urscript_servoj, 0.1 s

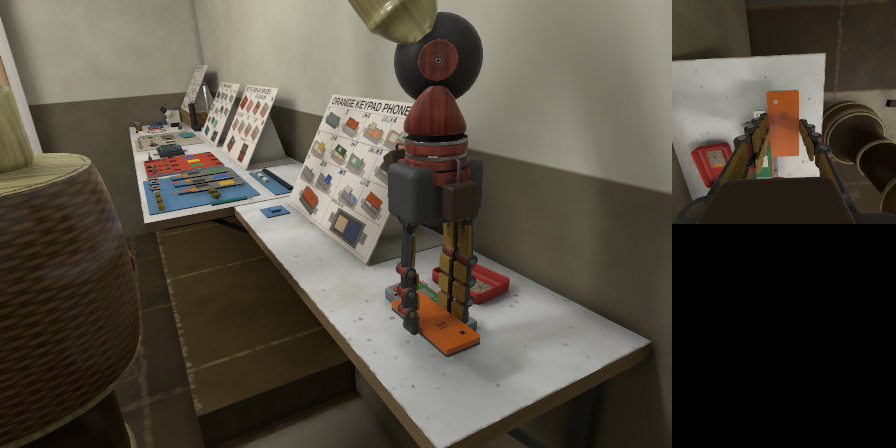R joints 50 35 31 78 -1 35 53, 434 -489 827, 0 -1 -100, -98 21 0, 47. Torso joints 249. Base. Camera 90 -770 1112, 56 75 -36, 79 -61 -6
servoj([0.8771, 0.6110, 0.5379, 1.3611, -0.0115, 0.6180, 0.9186])
rq_move(164)
set_torso([0.249])
set_base([0.000, 0.000, 0.0000])

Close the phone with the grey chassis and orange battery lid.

servoj([0.7966, 0.6109, 0.5391, 1.3621, -0.0044, 0.6200, 0.9922])
rq_move(183)
set_base([0.000, 0.000, -0.0001])
